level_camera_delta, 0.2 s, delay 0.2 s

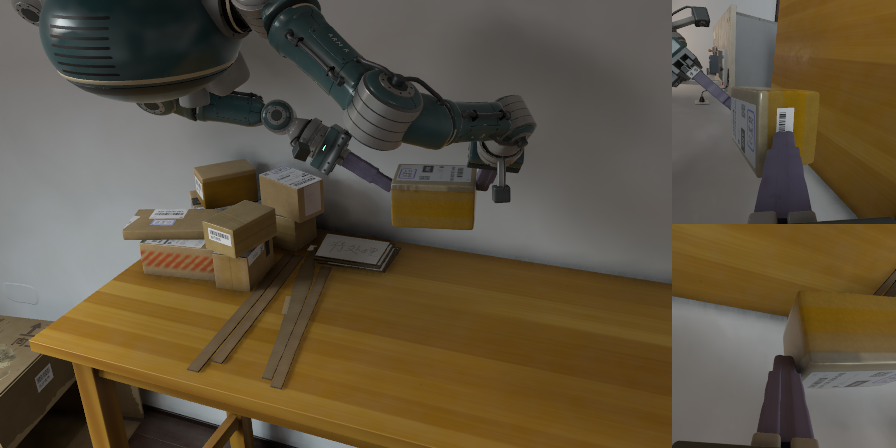R 234 468 1107, 0 71 70, -99 -12 12, 0. L 73 481 1153, 83 48 -28, -51 86 -2, 0. Camera 739, -2 44 90, 100 4 0

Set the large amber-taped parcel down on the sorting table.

R493544502500498502501 L505541497500500499501
